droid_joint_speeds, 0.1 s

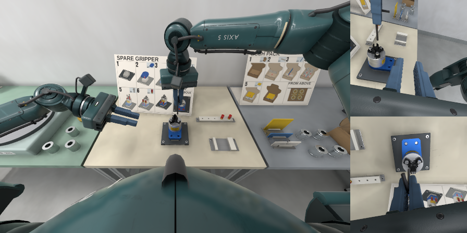R joints 109 15 -100 91 -72 85 65, 442 -10 1058, 0 0 -100, -15 99 0, 4. L joints 52 75 -59 124 -42 50 -68, 350 131 1062, -2 -92 -39, -100 2 0, 20. Torso joints 419. Base. Head 0 48. Camera 108 0 1345, 67 0 -74, 0 -100 0

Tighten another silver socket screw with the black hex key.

[-0.15, -0.02, 0.17, -0.09, -0.14, 0.15, -1.94, 1.00, 0.00, 0.00, 0.00, 0.00, 0.00, 0.00, 0.00, 0.82, 0.000, 0.000, 0.000, 0.00, 0.00, 0.00]
